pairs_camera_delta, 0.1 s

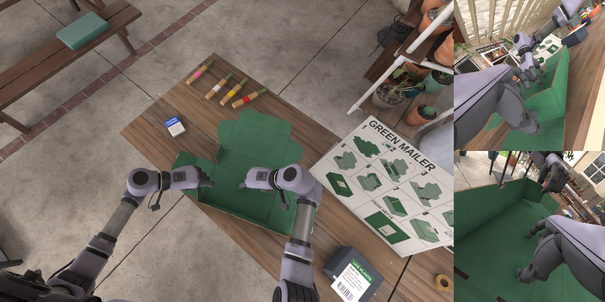R 101 142 798, 0 37 93, -97 -24 10, 47, tips 15 4 123, 24 89 124, 5 44 74, -11 40 67, -27 38 59. L -81 126 760, 49 25 83, -85 31 42, 29, tips 15 -16 108, 24 -76 109, 5 -44 75, -11 -40 67, -27 -38 59. Base. Camera 811, 0 -36 -93

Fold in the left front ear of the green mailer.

R: position x=+1 y=+7 z=+13 rotation rx=+0.0 ry=+1.6 rz=-0.1 grip=+4 thumb thumb_x=-1 thumb_y=-1 thumb_z=+0 index index_x=+1 index_y=+6 index_z=+0 middle middle_x=+0 middle_y=+0 middle_z=+0 ring ring_x=+0 ring_y=+0 ring_z=+0 little little_x=+0 little_y=+0 little_z=+0 | L: position x=+15 y=+1 z=-2 rotation rx=-0.5 ry=+2.2 rz=+5.6 grip=-1 thumb thumb_x=-1 thumb_y=-1 thumb_z=+0 middle middle_x=+0 middle_y=+0 middle_z=+0 ring ring_x=+0 ring_y=+1 ring_z=+0 little little_x=+0 little_y=+0 little_z=+1 | base forward=+0 left=+0 turn_left=+0.0
